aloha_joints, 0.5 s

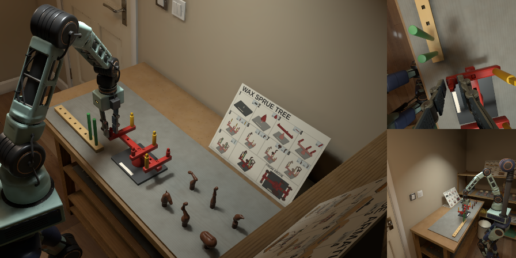R joints -15 23 19 119 -11 39 -59, 382 215 137, 0 0 -100, 98 18 0, 27. Torso joints 370. Base. Camera -68 -945 1164, 45 63 -63, 85 -53 8
[-0.265, 0.393, 0.329, 2.084, -0.198, 0.688, -1.033, 0.20, 0.370, 0.000, 0.000, 0.000]

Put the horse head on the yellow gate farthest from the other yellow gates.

[-0.156, 0.245, 0.351, 2.063, -0.115, 0.847, -1.183, 0.20, 0.370, 0.000, 0.000, 0.000]
